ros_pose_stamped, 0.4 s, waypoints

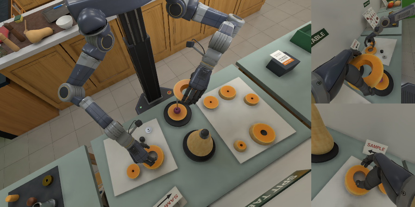R 573 -255 94, 5 34 -94, 100 1 5, 54, tips 15 12 124, 23 81 126, 6 81 125, -10 40 66, -21 39 59. L 446 37 274, -20 -28 -94, -67 74 -8, 96, tips 16 20 119, 21 -115 119, 4 -113 122, -13 -109 120, -28 -105 102. Base. Camera 757 -198 866, -48 11 -87, 45 88 -14
right_pose: {position: {x: 0.5735, y: -0.2551, z: 0.0942}, orientation: {x: -0.689, y: -0.704, z: -0.139, w: 0.102}}
right_gripper: {position: 0.0540}
right_thumb: {thumb_x: 0.0150, thumb_y: 0.0123, thumb_z: 0.1243}
right_index: {index_x: 0.0233, index_y: 0.0815, index_z: 0.1256}
right_middle: {middle_x: 0.0064, middle_y: 0.0812, middle_z: 0.1254}
right_ring: {ring_x: -0.0097, ring_y: 0.0400, ring_z: 0.0657}
right_little: {little_x: -0.0210, little_y: 0.0393, little_z: 0.0594}
left_pose: {position: {x: 0.4457, y: 0.0375, z: 0.2744}, orientation: {x: 0.351, y: -0.920, z: 0.098, w: 0.147}}
left_gripper: {position: 0.0960}
left_thumb: {thumb_x: 0.0155, thumb_y: 0.0203, thumb_z: 0.1185}
left_index: {index_x: 0.0213, index_y: -0.1150, index_z: 0.1195}
left_middle: {middle_x: 0.0040, middle_y: -0.1132, middle_z: 0.1218}
left_ring: {ring_x: -0.0128, ring_y: -0.1092, ring_z: 0.1198}
left_little: {little_x: -0.0279, little_y: -0.1046, little_z: 0.1021}
base: {forward: 0.0000, left: 0.0000, turn_left: 0.000}

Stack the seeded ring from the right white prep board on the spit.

right_pose: {position: {x: 0.5764, y: -0.2600, z: 0.0797}, orientation: {x: -0.694, y: -0.699, z: -0.142, w: 0.098}}
right_gripper: {position: 0.0543}
right_thumb: {thumb_x: 0.0151, thumb_y: 0.0123, thumb_z: 0.1243}
right_index: {index_x: 0.0233, index_y: 0.0814, index_z: 0.1256}
right_ring: {ring_x: -0.0098, ring_y: 0.0399, ring_z: 0.0657}
right_little: {little_x: -0.0208, little_y: 0.0393, little_z: 0.0595}
left_pose: {position: {x: 0.4185, y: -0.0024, z: 0.2674}, orientation: {x: 0.341, y: -0.923, z: 0.103, w: 0.148}}
left_thumb: {thumb_x: 0.0125, thumb_y: 0.0115, thumb_z: 0.1207}
left_index: {index_x: 0.0209, index_y: -0.0997, index_z: 0.1249}
left_middle: {middle_x: 0.0045, middle_y: -0.1048, middle_z: 0.1235}
left_ring: {ring_x: -0.0122, ring_y: -0.1032, ring_z: 0.1215}
left_little: {little_x: -0.0281, little_y: -0.1050, little_z: 0.1018}
base: {forward: -0.0001, left: 0.0001, turn_left: 0.000}
